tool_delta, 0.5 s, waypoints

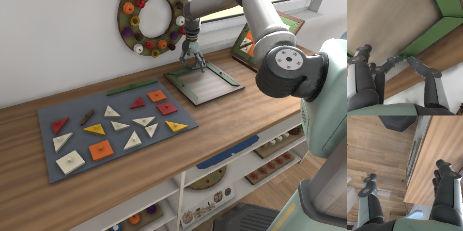R 742 399 777, 1 100 -1, -75 1 67, 126, tips 0 -75 145, 23 74 147, 0 74 147, -23 74 147. L 104 608 1083, 1 100 0, -96 1 26, 9, tips 0 14 144, 23 -78 145, 0 -12 147, -23 -78 145. Base. Camera 646, 2 67 74, 100 -3 0

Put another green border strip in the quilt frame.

R500500500500500500500r500500500 L499500504500500500512t500509501i500492496m500493500r500492496 B500500500
